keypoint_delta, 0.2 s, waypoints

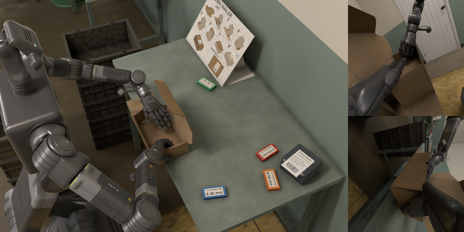R -58 1389 978, 67 71 22, -37 7 93, 10, tips 14 39 126, 21 65 124, 4 61 124, -12 64 121, -27 66 109. L -138 1410 1165, 10 91 -40, -54 39 74, 28, tips 56 -104 74, 27 -144 96, 4 -150 106, -17 -144 98, -40 -123 85. Base. Camera 1415, -2 76 65, 100 3 0

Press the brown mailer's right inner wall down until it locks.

R501501500497500509504499491t502520493i500501500m500500500r500500500l500501500 L500516502486498493492494488t500500500i500501501m500497496r500500500l500500500 B500500500
